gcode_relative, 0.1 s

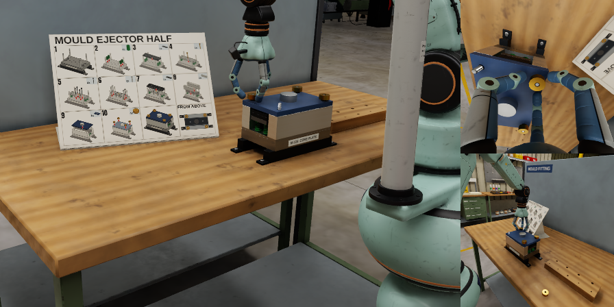R 452 82 1046, -1 0 -100, 96 -28 0, 41, tips 0 -29 146, 24 14 146, -25 14 147. Base. Camera -540 973 1380, 72 -60 -35, -63 -78 4

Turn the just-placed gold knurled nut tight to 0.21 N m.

G91 G1 X0.7 Y0.2 Z-0.1 A0.2 B0.0 C12.7 S40.8
